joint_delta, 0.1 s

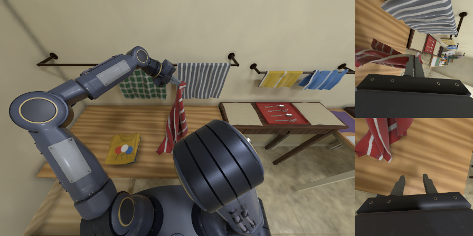R joints -78 48 -59 143 -48 -11 59, 352 -107 961, 47 0 -88, 30 -94 16, 44. L joints 11 36 50 72 -17 54 46, 581 -2 1263, 32 -68 -66, 16 -65 75, 2. Torso joints 586. Base. Head 0 49. Camera 51 1 1597, 66 0 -75, 0 -100 0

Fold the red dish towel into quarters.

R500500500500500500500501 L494488506479516491515499 E499500
